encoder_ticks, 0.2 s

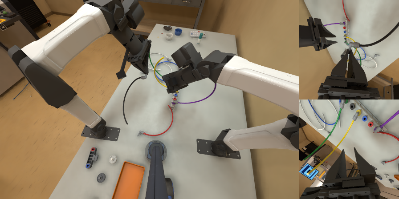R joints 52 -11 110 47 90 -73, 308 -54 172, 34 43 -83, -72 -45 -53, 28. L joints 31 -1 81 76 69 16, 282 82 248, 15 -51 -84, 36 82 -44, 5. Camera -74 12 599, 53 8 -85, 14 -99 -1
2637,1926,3303,2583,3074,1214,28,2398,2036,2965,2909,2828,2233,5

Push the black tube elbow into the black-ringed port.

2709,1901,3353,2518,3131,1193,28,2347,2086,3025,2904,2736,2341,0
